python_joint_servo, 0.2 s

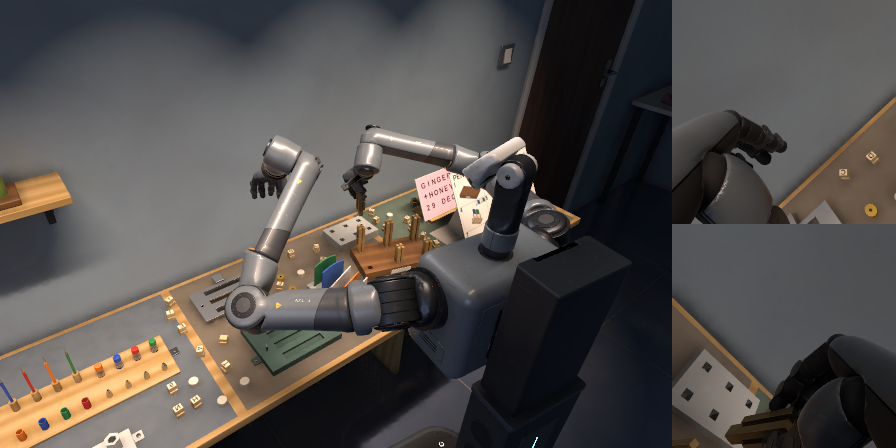R joints 86 39 -61 82 -131 94 -134, 632 -42 233, 2 -34 -94, 100 2 1, 16, tips 17 29 123, 25 62 125, 6 60 124, -14 43 56. L joints 45 64 -11 120 62 -101 44, 565 269 334, 0 0 -100, -100 0 0, 96, tips 17 13 122, 29 -106 123, 6 -107 125, -18 -107 121. Torso joints 571. Base. Camera -445 654 1012, 71 -41 -57, -48 -88 2
right.servo_j([1.492, 0.681, -1.060, 1.434, -2.284, 1.645, -2.335])
right.gripper.move(0.016)
right.move_thumb(0.017, 0.029, 0.123)
right.move_index(0.025, 0.062, 0.125)
right.move_middle(0.006, 0.060, 0.124)
right.move_ring(-0.014, 0.043, 0.056)
left.servo_j([0.785, 1.110, -0.193, 2.086, 1.087, -1.769, 0.760])
left.gripper.move(0.096)
left.move_thumb(0.017, 0.013, 0.122)
left.move_index(0.029, -0.106, 0.123)
left.move_middle(0.006, -0.107, 0.125)
left.move_ring(-0.018, -0.107, 0.121)
torso.move(0.571)
base.move(0.000, 0.000, 0.000)

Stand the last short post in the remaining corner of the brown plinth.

right.servo_j([1.504, 0.690, -1.068, 1.565, -2.259, 1.765, -2.205])
right.gripper.move(0.001)
right.move_thumb(0.020, 0.058, 0.112)
right.move_index(0.024, 0.045, 0.119)
right.move_middle(0.006, 0.046, 0.117)
right.move_ring(-0.013, 0.043, 0.056)
left.servo_j([0.785, 1.110, -0.195, 2.085, 1.086, -1.768, 0.759])
